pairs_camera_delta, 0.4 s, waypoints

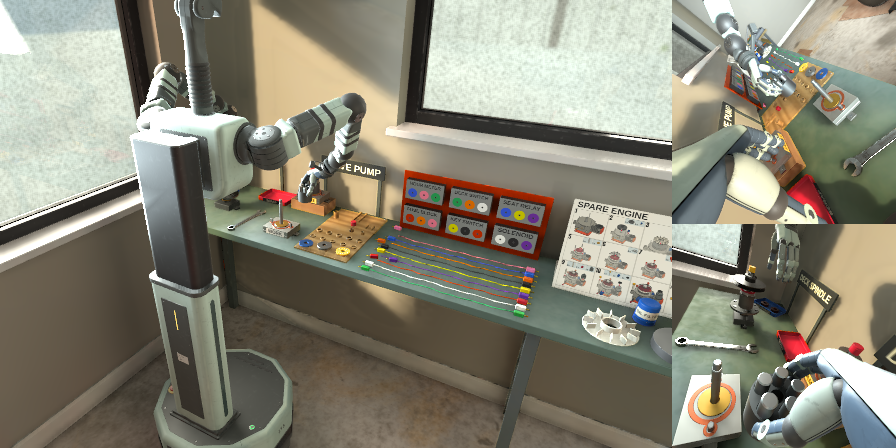R -120 -130 1757, -45 86 25, -38 -43 82, 49, tips 11 8 105, 20 70 105, 5 70 105, -8 35 47. L -362 -277 1891, -2 89 46, -92 -19 34, 81, tips 13 10 103, 18 -89 104, 3 -89 105, -11 -90 102. Base. Camera 1638, 2 -89 -46

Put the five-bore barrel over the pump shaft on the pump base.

R: position x=-79 y=-18 z=-27 rotation rx=+0.2 ry=-0.6 rz=+0.1 grip=-15 thumb thumb_x=+5 thumb_y=+25 thumb_z=-4 index index_x=-1 index_y=-13 index_z=-2 middle middle_x=+0 middle_y=-12 middle_z=-3 ring ring_x=-1 ring_y=+1 ring_z=+0 | L: position x=-1 y=+0 z=-1 rotation rx=+0.0 ry=+0.0 rz=+0.0 | base forward=+0 left=+0 turn_left=+0.0
